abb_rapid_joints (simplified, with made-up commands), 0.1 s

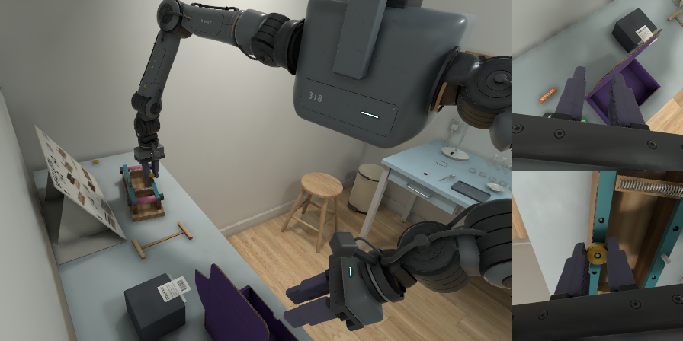R joints -43 98 -28 90 -18 6 -168, 175 -641 87, 0 0 -100, 99 -12 0, 24. L joints 35 62 -41 127 -57 -11 -106, 446 150 349, 35 -61 -71, -86 -50 0, 30. Torso joints 721. Base. Camera 745 262 765, -69 -50 -52, -64 76 10
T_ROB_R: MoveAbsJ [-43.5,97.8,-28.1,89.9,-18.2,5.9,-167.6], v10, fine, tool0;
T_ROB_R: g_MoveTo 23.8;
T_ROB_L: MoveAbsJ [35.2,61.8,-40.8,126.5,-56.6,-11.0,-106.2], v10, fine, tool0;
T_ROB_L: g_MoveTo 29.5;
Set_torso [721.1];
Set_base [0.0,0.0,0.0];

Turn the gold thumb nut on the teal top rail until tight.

T_ROB_R: MoveAbsJ [-40.4,97.1,-30.2,89.8,-19.3,5.7,-152.4], v150, fine, tool0;
T_ROB_R: g_MoveTo 0.0;
